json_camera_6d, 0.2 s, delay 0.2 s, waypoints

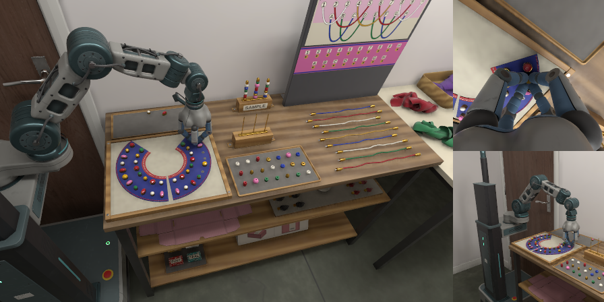R -116 -47 1041, -7 67 74, 100 2 8, 8, tips 0 -14 157, 14 0 157, 0 14 157, -14 0 157. Base. Camera 787, 7 -67 -74
{"arm": {"position": [-0.116, -0.047, 1.041], "rotation": [-0.036, -0.742, 0.669, 0.997, 0.020, 0.076], "gripper": 0.008, "thumb": [0.000, -0.014, 0.157], "index": [0.014, 0.000, 0.157], "middle": [0.000, 0.014, 0.157], "ring": [-0.014, 0.000, 0.157]}, "base": [0.000, 0.000, 0.000]}

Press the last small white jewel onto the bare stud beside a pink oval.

{"arm": {"position": [-0.176, -0.100, 1.050], "rotation": [-0.348, -0.741, 0.574, 0.934, -0.221, 0.281], "gripper": 0.018, "thumb": [0.000, -0.019, 0.157], "index": [0.018, 0.000, 0.157], "middle": [0.000, 0.018, 0.157], "ring": [-0.018, 0.000, 0.157]}, "base": [0.000, 0.000, 0.000]}
